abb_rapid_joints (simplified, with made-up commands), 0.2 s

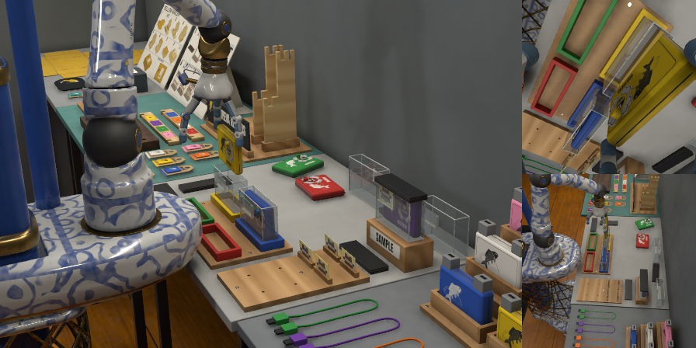R joints -61 10 -27 120 10 54 26, 338 221 214, -7 3 -100, 100 3 -7, 134, tips 0 -72 148, 67 37 147, -66 37 147. Torso joints 549. Base. Camera -233 -1471 780, 35 87 -35, 92 -39 -4
MoveAbsJ [-60.9,9.7,-27.4,119.6,10.2,54.4,25.8], v10, fine, tool0;
g_MoveTo 133.7;
Set_thumb [0.0,-72.1,147.6];
Set_index [66.6,37.2,147.5];
Set_middle [-66.4,37.2,147.2];
Set_torso [548.6];
Set_base [0.0,0.0,0.0];

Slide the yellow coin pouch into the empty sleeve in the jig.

MoveAbsJ [-60.2,11.0,-27.1,119.9,11.7,53.4,24.4], v50, fine, tool0;
g_MoveTo 130.2;
Set_thumb [0.0,-72.5,147.7];
Set_index [63.9,36.7,148.2];
Set_middle [-64.0,36.9,148.7];
Set_base [0.0,-0.1,0.0];
